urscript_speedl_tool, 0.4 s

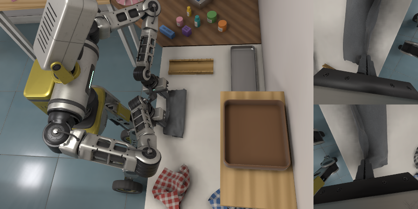R -180 1185 515, 36 93 -4, 93 -36 -10, 2. L -164 1185 665, 36 93 -4, -93 36 10, 2. Base. Camera 1222, -15 88 46, 98 17 0

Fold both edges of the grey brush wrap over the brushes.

speedl(in_tool([-0.001, -0.009, 0.008, 0.00, 0.01, 0.01]), a=5) # right
rq_move(255) # right
speedl(in_tool([0.000, 0.007, 0.010, 0.00, 0.00, 0.00]), a=5) # left
rq_move(255) # left
set_base([0.000, 0.000, 0.000])
